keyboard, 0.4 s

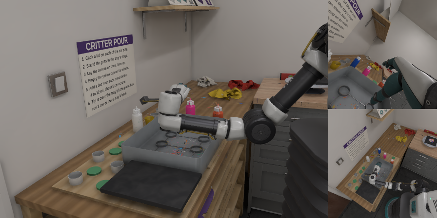R 43 345 1112, 17 72 67, 18 -69 70, 96, tips 15 -12 123, 21 106 124, 4 106 125, -13 107 122, -28 104 102. Base. Camera 568, -1 32 95, 100 4 0

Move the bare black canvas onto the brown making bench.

> s1 B 50 103 -2.2
